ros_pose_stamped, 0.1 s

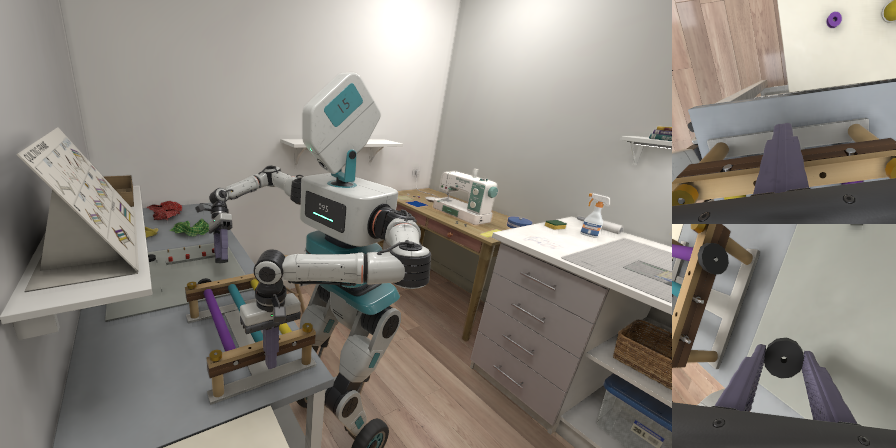R 354 -347 90, 27 56 -78, 5 -82 -57, 46. L 506 242 98, 0 0 -100, 98 -21 0, 0. Base. Camera 865 800 709, -65 -67 -35, -73 68 7
right_pose: {position: {x: 0.3538, y: -0.3471, z: 0.0898}, orientation: {x: -0.944, y: 0.018, z: -0.135, w: 0.300}}
right_gripper: {position: 0.0461}
left_pose: {position: {x: 0.5065, y: 0.2420, z: 0.0978}, orientation: {x: -0.779, y: -0.627, z: 0.001, w: 0.001}}
left_gripper: {position: 0.0000}
base: {forward: 0.0000, left: 0.0000, turn_left: 0.000}

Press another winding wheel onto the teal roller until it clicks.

right_pose: {position: {x: 0.3639, y: -0.3266, z: 0.0936}, orientation: {x: -0.919, y: -0.018, z: -0.170, w: 0.356}}
right_gripper: {position: 0.0365}
left_pose: {position: {x: 0.5067, y: 0.2418, z: 0.0977}, orientation: {x: -0.779, y: -0.627, z: 0.001, w: 0.001}}
left_gripper: {position: 0.0005}
